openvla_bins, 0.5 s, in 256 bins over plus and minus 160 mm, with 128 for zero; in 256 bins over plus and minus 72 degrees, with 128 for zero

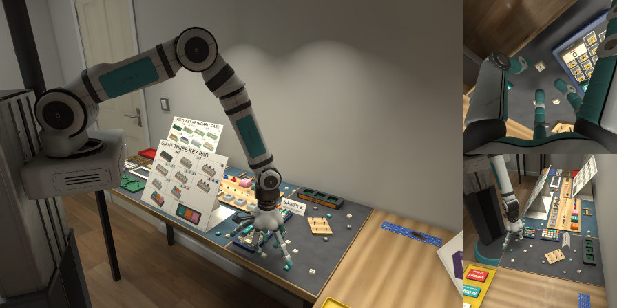R 113 304 924, 2 94 34, 66 -27 71, 52, tips 0 -34 147, 113 -37 129, 20 28 147, -20 27 147, -111 -36 131. Base. Camera 644, -2 -94 -34

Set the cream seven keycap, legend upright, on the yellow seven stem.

125 135 131 128 128 128 67 128 134 128 128 128 128 125 123 128 131 124 128 128 128 128 128 128 128
